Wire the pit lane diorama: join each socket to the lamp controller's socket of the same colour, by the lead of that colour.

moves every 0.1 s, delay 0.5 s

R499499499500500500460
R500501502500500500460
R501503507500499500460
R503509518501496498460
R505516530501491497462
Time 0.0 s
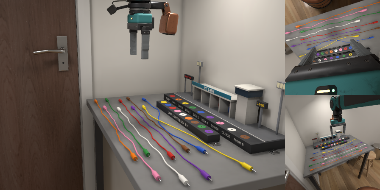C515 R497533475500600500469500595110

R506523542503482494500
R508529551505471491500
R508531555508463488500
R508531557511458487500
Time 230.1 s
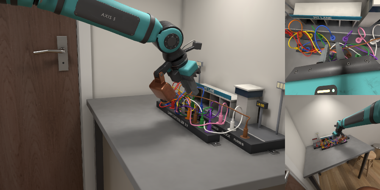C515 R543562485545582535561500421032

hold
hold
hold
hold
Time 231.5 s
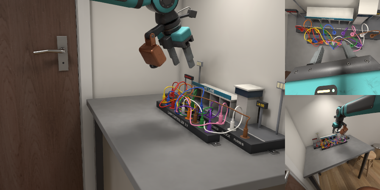C515 R535540481538588530561500421059

done
